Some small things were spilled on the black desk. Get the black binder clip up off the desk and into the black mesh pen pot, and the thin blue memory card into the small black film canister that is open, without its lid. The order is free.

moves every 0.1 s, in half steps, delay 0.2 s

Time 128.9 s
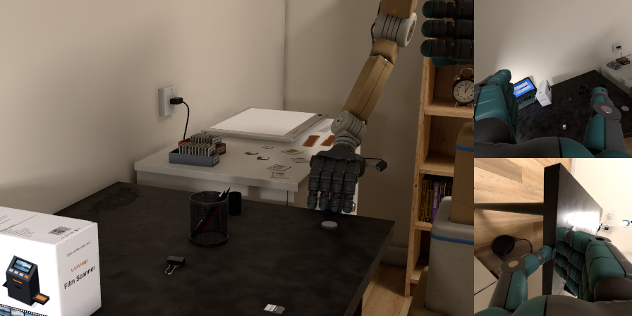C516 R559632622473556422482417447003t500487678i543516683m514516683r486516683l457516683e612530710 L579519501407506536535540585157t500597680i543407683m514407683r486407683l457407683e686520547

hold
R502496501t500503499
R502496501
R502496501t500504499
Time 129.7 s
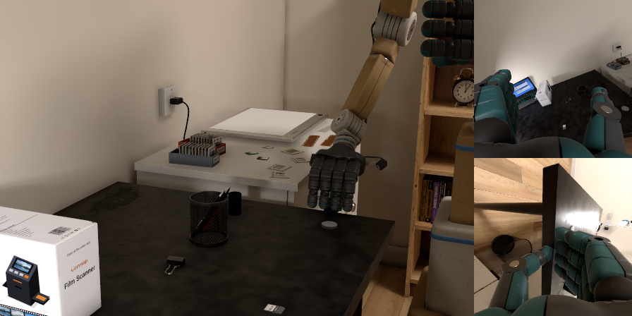C516 R559631622473556422482417447000t500489678i543514682m514514682r486514682l457514682e612529711 L579519501407506536535540585157t500597680i543407683m514407683r486407683l457407683e686520547

Rt500502500
Rt500501500i500499500l500499500
Rt500502500i500498500l500498500
Rt500503499i500498499l500498499
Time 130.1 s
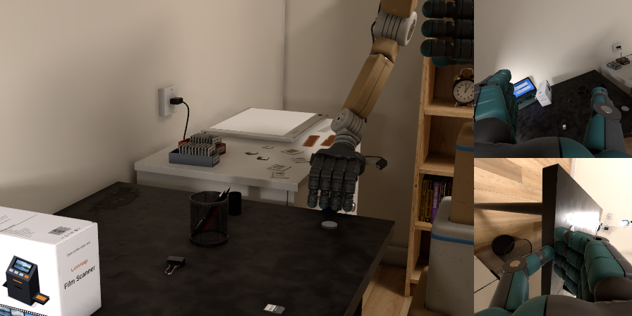C516 R559631622473556422482417447000t500489678i543513683m514513683r486513683l457513683e612529711 L579519501407506536535540585157t500597680i543407683m514407683r486407683l457407683e686520547

R502496501t500504498m500497499r500497499
hold
R502496501t500503499i500498499l500498499
Rt500501500i500498500m500498500r500498500l500498500
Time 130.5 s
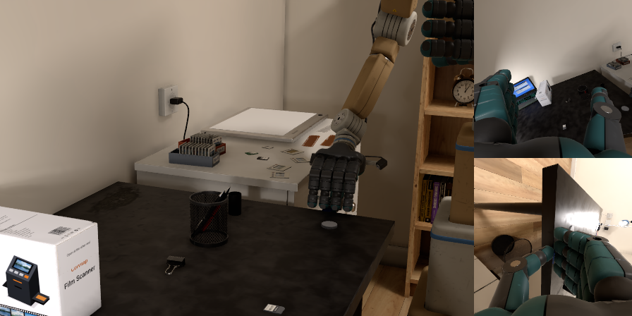C516 R559630622473556422482417447000t500489678i543512683m514512683r486512683l457512683e612529711 L579519501407506536535540585157t500597680i543407683m514407683r486407683l457407683e686520547

R503494503
hold
R502494501t500502499
R502492501t500503499
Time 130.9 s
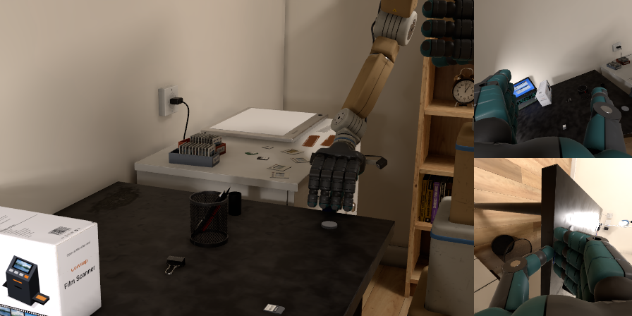C516 R559630622473556422482417447000t500489678i543512683m514512683r486512683l457512683e612529711 L579519501407506536535540585157t500597680i543407683m514407683r486407683l457407683e686520547

R502492501r500498499
R502490501
R502488501m500498499
R502484501
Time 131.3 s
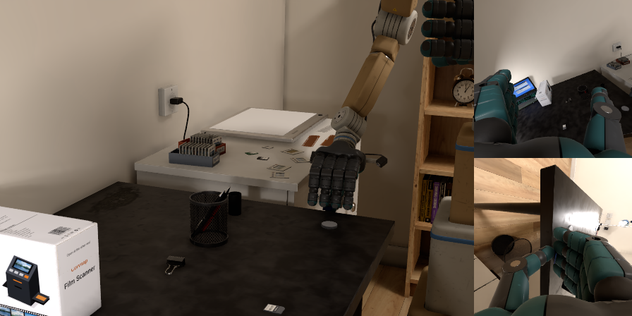C516 R559629622473556422482417447000t500489678i543511683m514511683r486511683l457511683e613528712 L579519501407506536535540585157t500597680i543407683m514407683r486407683l457407683e686520547

R501480496
R497476490
R497476486
R494480481
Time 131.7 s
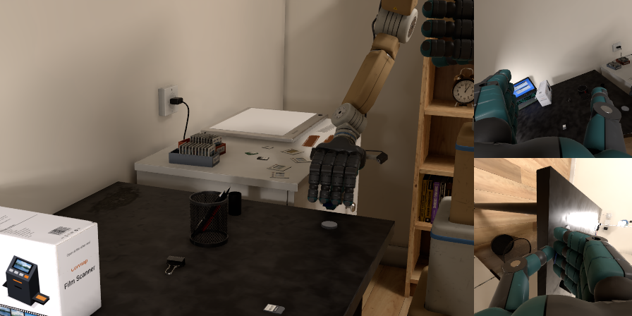C516 R559626622473556422482417447000t500489678i543511683m514511683r486511683l457511683e613527714 L579519501407506536535540585157t500597680i543407683m514407683r486407683l457407683e686520547

R493484478
R497488486
hold
hold
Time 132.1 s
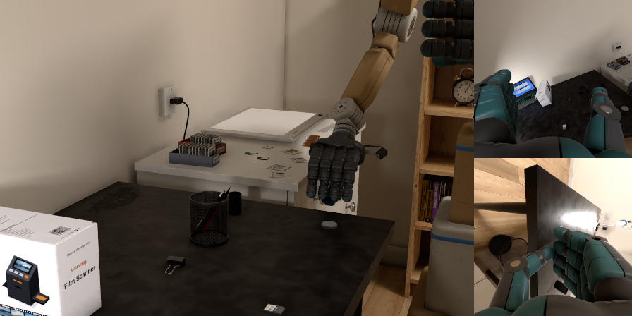C516 R557622617473556422482417447000t500489678i543511683m514511683r486511683l457511683e613527713 L579519501407506536535540585157t500597680i543407683m514407683r486407683l457407683e686520547

R502498501
hold
hold
R497488501498496499500
R493476502496490499500
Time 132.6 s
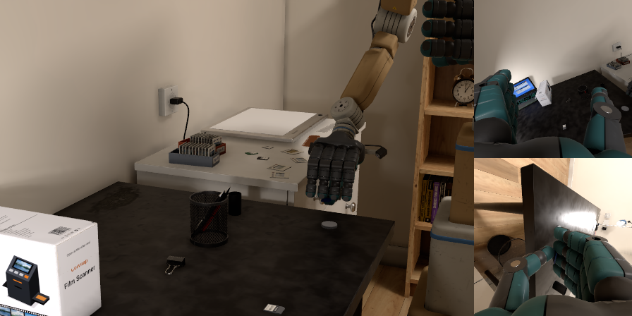C516 R557622617473556422482417447000t500489678i543511683m514511683r486511683l457511683e613527713 L579519501407506536535540585157t500597680i543407683m514407683r486407683l457407683e686520547

R484464503496480499500
R477456500497472497500
R470452499500468494500
R468456499503466493500
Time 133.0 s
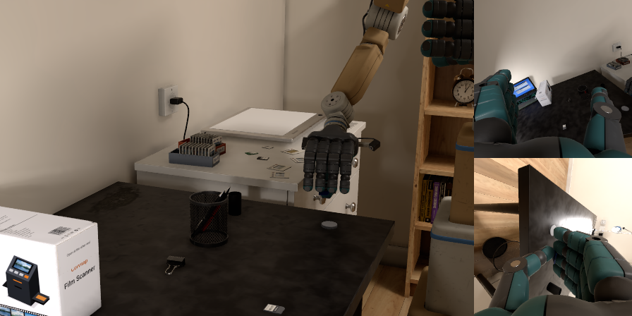C516 R553616617485555418487416447000t500489678i543511683m514511683r486511683l457511683e602524718 L579519501407506536535540585157t500597680i543407683m514407683r486407683l457407683e686520547

R469462497507466492500
R469470497511466493500t500503499i500498499r500497499l500498499
R468476494519470496500r500498499
R467484496525474497500
